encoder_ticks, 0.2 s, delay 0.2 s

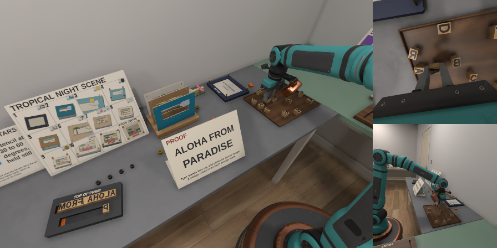R joints 29 4 108 0 68 155, 600 -298 44, 0 0 -100, -7 -100 0, 24. Base. Camera 253 432 632, 57 -37 -73, -59 -80 -6
2377,2094,3272,2051,2825,3813,24,0,0,2048

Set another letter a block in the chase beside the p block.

2303,2060,3270,2053,2854,3712,0,0,0,2048
